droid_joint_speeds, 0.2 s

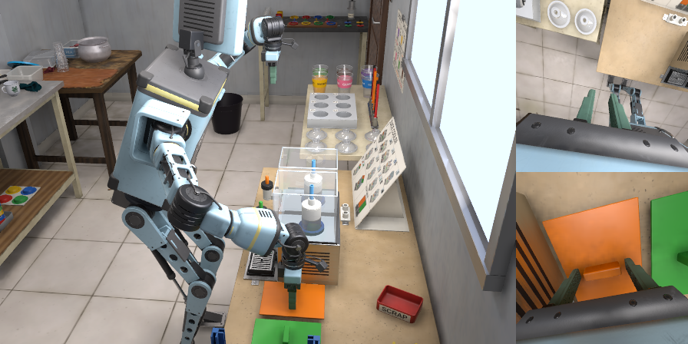R joints 95 67 -100 87 84 -64 21, 466 -476 28, 0 0 -100, 1 -100 0, 80. L joints 143 70 -83 125 120 -111 62, 333 318 419, 0 0 -100, 0 -100 0, 25. Torso joints 434. Base. Camera 540 -1616 1109, -13 86 -50, 99 13 -3

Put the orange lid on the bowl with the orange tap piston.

[0.00, 0.00, 0.00, 0.00, 0.00, 0.00, 0.00, 0.62, 0.00, 0.00, 0.00, 0.00, 0.00, 0.00, 0.00, 0.77, 0.000, 0.000, 0.000, 0.00]
